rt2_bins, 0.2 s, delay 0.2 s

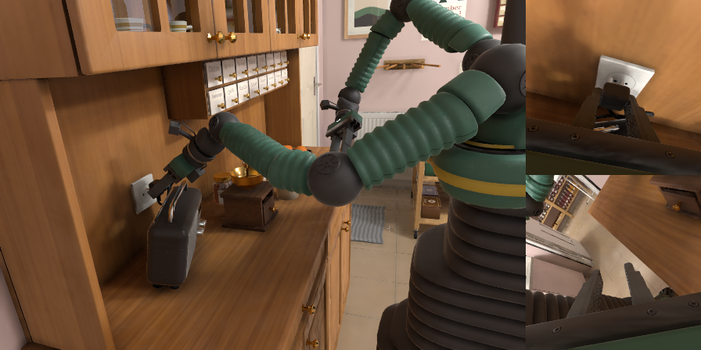R 414 -106 1032, -9 85 -52, 79 -26 -56, 34. L 787 248 1019, 78 9 -62, 14 -99 3, 35. Base. Camera 143 913 1353, 43 -84 -33, -90 -44 -6

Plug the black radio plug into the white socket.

0 128 128 128 128 128 128 176 128 128 134 128 128 128 197 128 128 128
